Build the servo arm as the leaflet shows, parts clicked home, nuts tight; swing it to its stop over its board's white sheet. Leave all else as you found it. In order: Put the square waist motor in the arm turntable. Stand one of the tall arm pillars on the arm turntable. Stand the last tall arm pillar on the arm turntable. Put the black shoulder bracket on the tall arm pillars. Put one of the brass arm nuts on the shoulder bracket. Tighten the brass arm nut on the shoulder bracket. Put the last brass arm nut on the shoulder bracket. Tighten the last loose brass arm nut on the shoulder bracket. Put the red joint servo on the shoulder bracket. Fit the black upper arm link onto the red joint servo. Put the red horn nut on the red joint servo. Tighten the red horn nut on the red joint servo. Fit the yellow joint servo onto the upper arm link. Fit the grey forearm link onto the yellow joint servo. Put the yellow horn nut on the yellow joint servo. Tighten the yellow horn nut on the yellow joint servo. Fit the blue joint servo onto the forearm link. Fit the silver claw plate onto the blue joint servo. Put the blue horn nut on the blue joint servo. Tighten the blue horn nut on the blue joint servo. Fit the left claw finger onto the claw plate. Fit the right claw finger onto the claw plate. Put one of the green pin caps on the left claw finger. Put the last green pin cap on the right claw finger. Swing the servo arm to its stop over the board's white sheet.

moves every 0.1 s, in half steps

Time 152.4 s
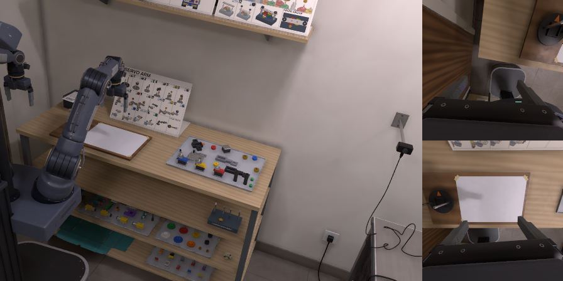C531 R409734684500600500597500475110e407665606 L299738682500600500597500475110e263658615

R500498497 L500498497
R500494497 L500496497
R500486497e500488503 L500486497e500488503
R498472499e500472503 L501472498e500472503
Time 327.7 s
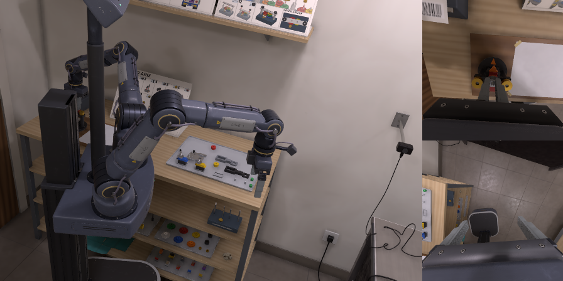C531 R561696510500600500500500400110e485626493 L358752707500600501594500465011e423660679

hold
L498502499
L498498499500500500514
L498498499500500500508
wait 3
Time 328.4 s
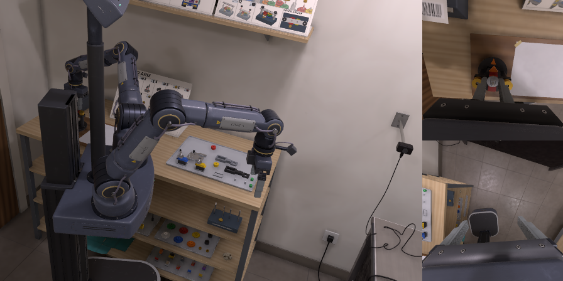C531 R561696510500600500500500400110e485626493 L358752707500600500594500465025e423660679

hold
L500494497
L500478497
L502460497
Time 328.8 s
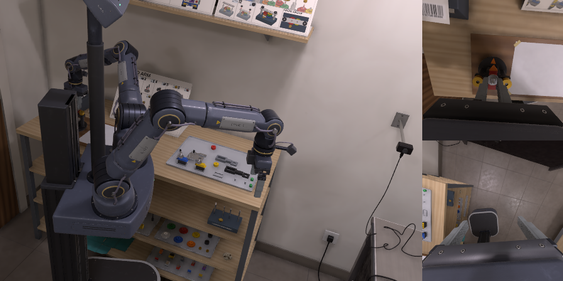C531 R561696510500600500500500400110e485626493 L358749707500600500594500465019e423659679

L512452497500498500500
L528460496500494500515
L558478497500488500500
L585496494500484500500
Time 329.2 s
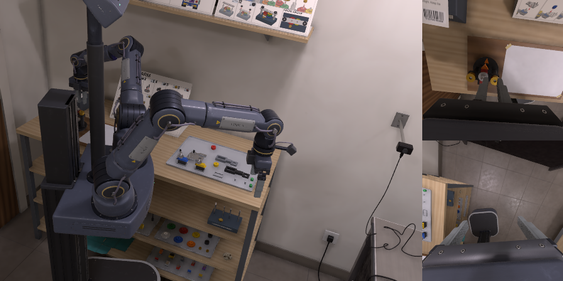C531 R561696510500600500500500400110e485626493 L367743707500600501596500471024e430652676

L600506491500480500500
L604510489500478500500e570466481
L603512488498480499500
L605514487498480499500
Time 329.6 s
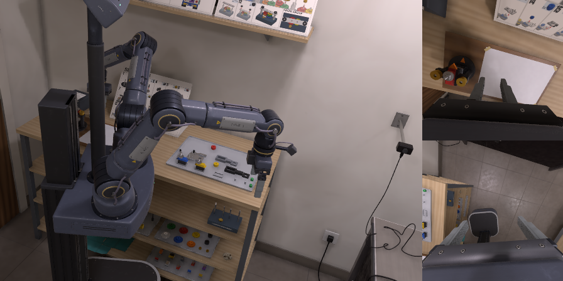C531 R561696510500600500500500400110e485626493 L387745705499600500599501484034e444644671

L601512487500478500500
L603512483500478500500
L601512484500480497500
L602514482500480497500
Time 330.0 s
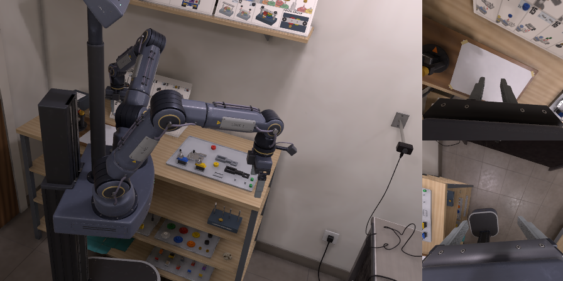C531 R561696510500600500500500400110e485626493 L413748702500600500600500502034e455637664

L600514481500478500500
L601512479500478500500
L601512479500478500500e542486469
L601512477500478500500e545490471
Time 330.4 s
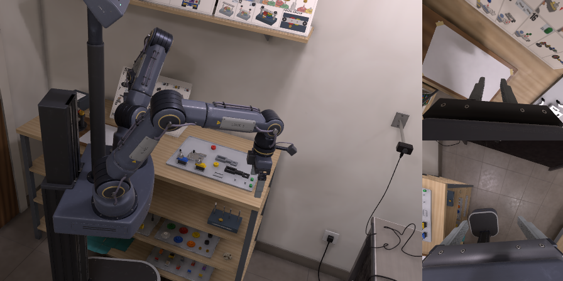C531 R561696510500600500500500400110e485626493 L433751698499600500599501517034e463633656

L602512475498478499500e543492470
L601512474500478497500e542496472
L599514473501478498500
L600512471500478500500
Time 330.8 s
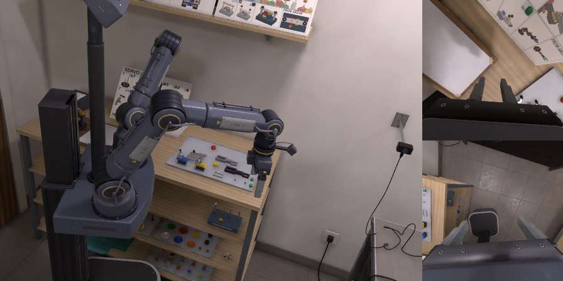C531 R561696510500600500500500400110e485626493 L458754692499600500594501535034e473632650

L597512469500480500500
L597512469501480498500
L598512467500478497500
L597512466498478499500
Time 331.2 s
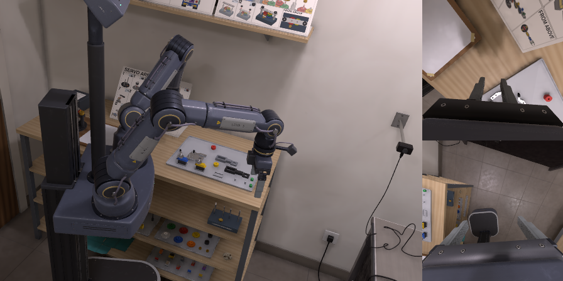C531 R561696510500600500500500400110e485626492 L477757686500600500588500548034e484634642

L597512466500478500500
L595512465501478498500
L598512461501478498500e559526447
L596512460500480500500e559530442
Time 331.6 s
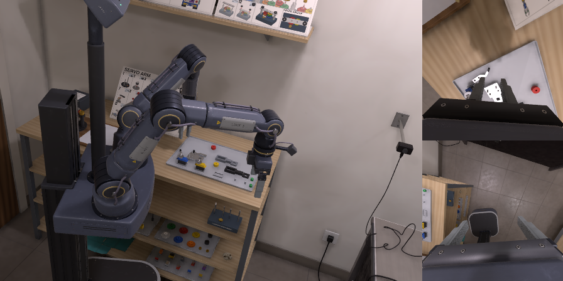C531 R561696510500600500500500400110e485626492 L501760677499600500577501563034e497638631

L594514459498480499500e554532443
L594514459500478497500
L593512458501478498500
L594512456500478500500
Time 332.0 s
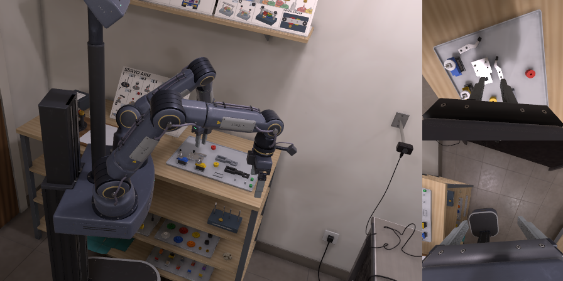C531 R561696510500600500500500400110e485626492 L522764667499600500566500575034e508646618

L592512455498480499500
L591512454500480497500
L592512452501478498500
L593512451500478500500
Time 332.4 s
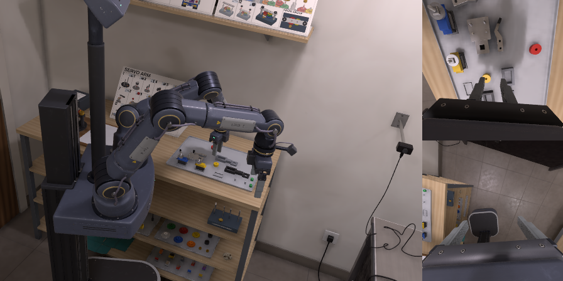C531 R561696510500600500500500400110e485626492 L540766659499600500555500584034e515654607

L592512449500478500500
L589512450501478498500e524552455
L586512450500480497500e521552463
L582514449498482499500
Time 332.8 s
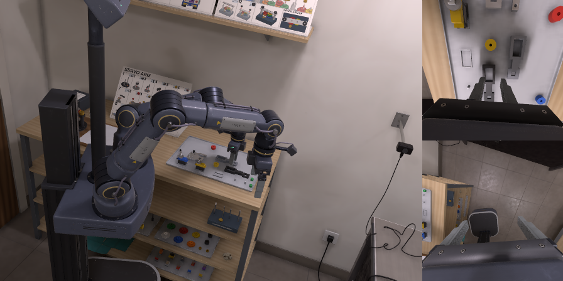C531 R561696510500600500500500400110e485626492 L563770646499600500539500592034e520665597

L567520458498484499500
L545524471501488498500
L521520486
L505514496
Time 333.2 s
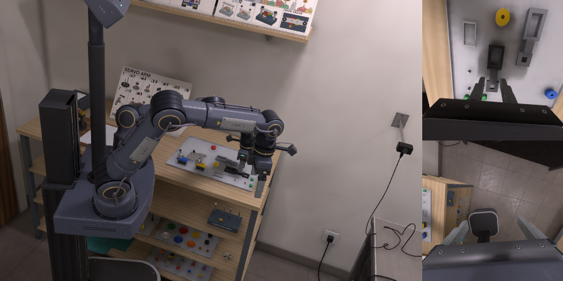C531 R561696510500600500500500400110e485626492 L571774640499600500533500595034e523673594

L499506502498500499500
hold
hold
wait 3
L496498502
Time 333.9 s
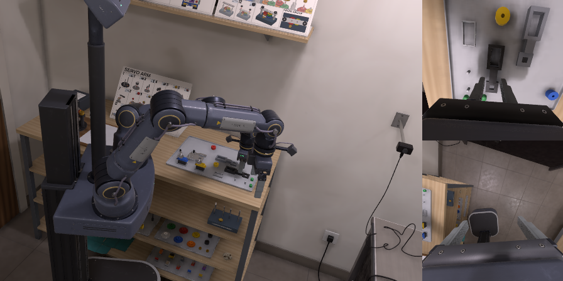C531 R561696510500600500500500400110e485626492 L571775640500600500533500595034e523674595

hold
hold
hold
L498516499
